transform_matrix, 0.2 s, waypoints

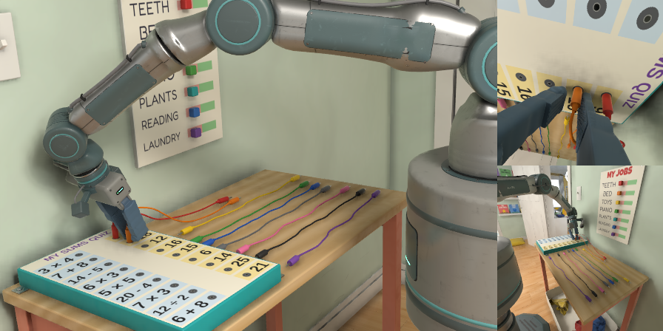R 706 -52 54, -22 -39 -89, 88 -48 -1, 21. Base. Camera 187 1064 535, 23 -93 -29, -97 -22 -5
matrix: 0.429 0.876 -0.220 0.706 0.784 -0.482 -0.390 -0.052 -0.447 -0.005 -0.894 0.054; gripper: 0.021
base: 0.000 0.000 0.000

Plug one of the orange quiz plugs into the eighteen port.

matrix: 0.432 0.875 -0.217 0.706 0.783 -0.483 -0.392 -0.052 -0.448 -0.001 -0.894 0.055; gripper: 0.026
